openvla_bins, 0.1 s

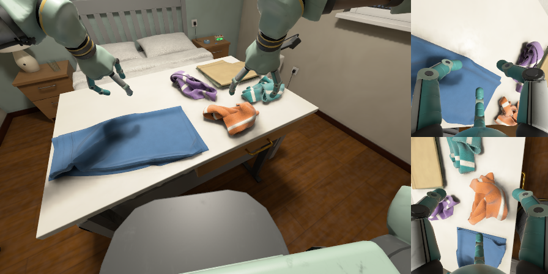R 153 -175 495, 5 29 96, -11 95 -28, 130, tips 0 -73 146, 63 36 147, -63 36 146. L -300 -175 529, 3 29 96, 6 -96 29, 72, tips 0 44 146, 38 -22 146, -38 -22 147. Base. Head -8 48. Camera 1259, 0 -67 -75

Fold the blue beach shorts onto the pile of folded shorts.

121 132 128 129 125 125 191 128 131 128 126 127 128 130 127 128 132 128 131 126 125 124 136 128 128 128 128 128 128 128 128 128 128 128 128 128 128
